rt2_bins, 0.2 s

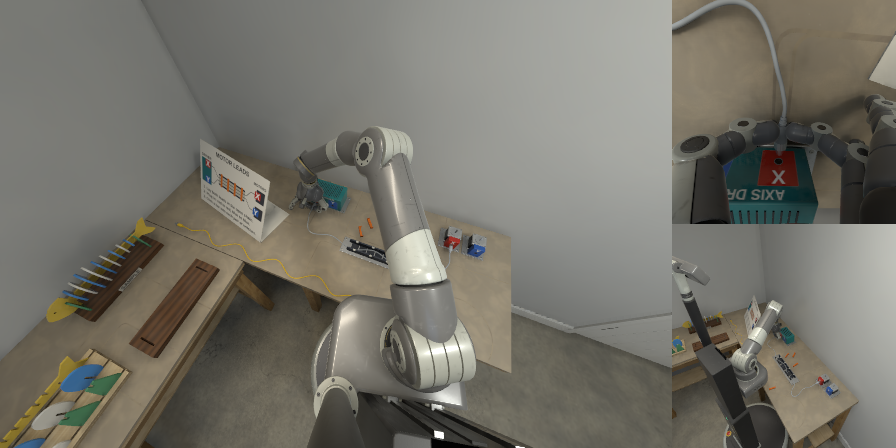R 603 368 833, 0 3 -100, 22 97 3, 5, tips 0 -17 158, 30 97 176, 0 12 160, -30 95 177. Base. Camera 8 167 1693, 52 8 -85, 15 -99 0

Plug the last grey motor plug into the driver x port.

0 128 128 128 129 128 128 255 128 128 128 128 128 128 128 128 128 128 128 128 128 128 128
